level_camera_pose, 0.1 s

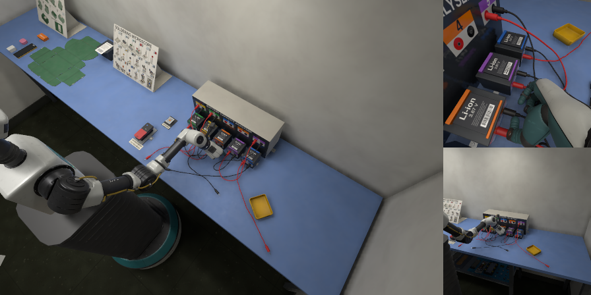R -46 1168 642, 10 85 51, 73 28 -62, 14, tips 17 27 106, 17 68 108, 7 43 73, -10 40 65, -22 39 58. Base. Camera 1207, -2 87 49, 100 3 0
R488792411510585551573528438014t500500500i500500500m500500500r500500500l500500500 B500500500

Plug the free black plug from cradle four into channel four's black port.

R490787404514586548567527431014i500499500l500500501
